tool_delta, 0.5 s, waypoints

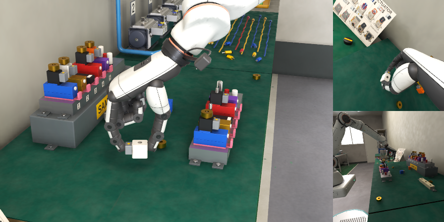R -55 433 790, 0 100 -1, -100 0 -3, 23, tips 21 36 176, 22 97 178, 9 63 89, -14 60 80, -31 59 72. Base. Camera 517, 1 41 91, 100 -2 0

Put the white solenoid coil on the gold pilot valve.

R475469474499498566485t502524494i503479494m500500500r500500500l501500500 B500500500
